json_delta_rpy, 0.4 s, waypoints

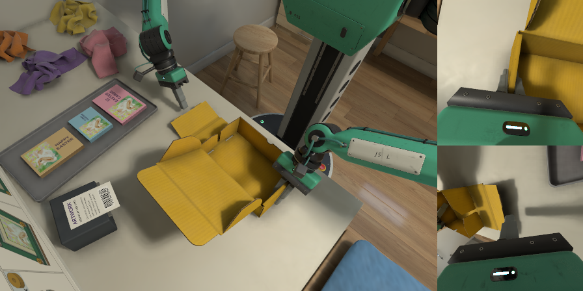R 479 -200 42, 0 52 -85, -2 -85 -52, 0. L 503 212 26, 55 -1 -83, -3 -100 0, 9. Base. Camera 842 288 710, -42 -37 -83, -71 70 5

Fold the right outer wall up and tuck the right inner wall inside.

{"right": {"position": {"x": 1.8, "y": 55.3, "z": -19.6}, "rotation": {"roll": 0.9, "pitch": 0.0, "yaw": 0.0}}, "left": {"position": {"x": 2.1, "y": 0.7, "z": -10.7}, "rotation": {"roll": -0.2, "pitch": -2.3, "yaw": 0.1}, "grip": 0.07}, "base": {"forward": 0.0, "left": 0.2, "turn_left": 0.0}}
